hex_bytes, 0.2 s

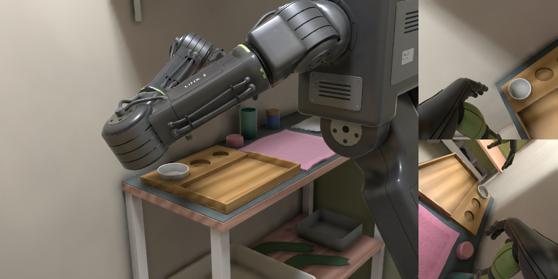R 97 394 1512, -17 97 17, -74 -1 -67, 69, tips 15 5 125, 24 89 126, 6 89 125, -10 40 66, -22 39 60. L -105 366 1140, 0 100 0, 74 0 -67, 96, tips 15 12 123, 21 -106 124, 4 -106 125, -13 -107 122, -28 -104 102. Base. Camera 544, -1 33 95, 100 4 0

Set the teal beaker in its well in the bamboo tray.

73563282C7D275F7804858008008008008008008008008008008008008008008008058017FE800800800000800800800800800800800800800800800800800800800800800800
